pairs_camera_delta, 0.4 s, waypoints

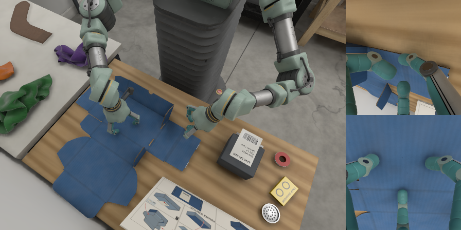R -200 29 780, 1 42 91, 49 79 -37, 73, tips 0 -48 146, 37 23 145, -37 20 146. L 64 48 758, -44 33 84, 89 29 35, 10, tips 0 0 146, 17 -10 108, -17 -9 109. Base. Camera 731, -1 -43 -90

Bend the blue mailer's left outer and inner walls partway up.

R: position x=+1 y=+7 z=+23 rotation rx=-0.2 ry=+0.2 rz=-0.2 grip=-15 thumb thumb_x=+0 thumb_y=+8 thumb_z=+0 index index_x=-1 index_y=-3 index_z=+2 middle middle_x=+2 middle_y=+1 middle_z=+1 | L: position x=+3 y=+10 z=+16 rotation rx=-0.2 ry=+0.2 rz=-2.2 grip=+1 thumb thumb_x=+0 thumb_y=-1 thumb_z=+0 index index_x=+0 index_y=+0 index_z=+0 middle middle_x=+0 middle_y=+0 middle_z=+1 | base forward=+0 left=+0 turn_left=+0.0
